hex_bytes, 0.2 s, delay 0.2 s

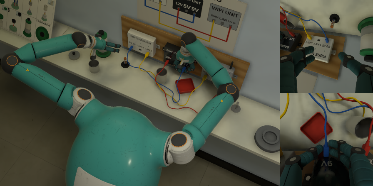R 219 1457 1186, 0 100 8, -91 -4 42, 12, tips 0 -15 144, 12 13 145, -12 14 146. L -134 1367 1263, 59 66 46, -75 24 61, 53, tips 0 35 145, 12 -35 147, -12 -34 147. Base. Camera 1567, 0 81 58, 100 0 0

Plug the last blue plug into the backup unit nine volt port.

8687E56EF7C77347FBC868007DE7FB8008197FB80081D7FA80080080080080080094C800800800800800800800800800800800800
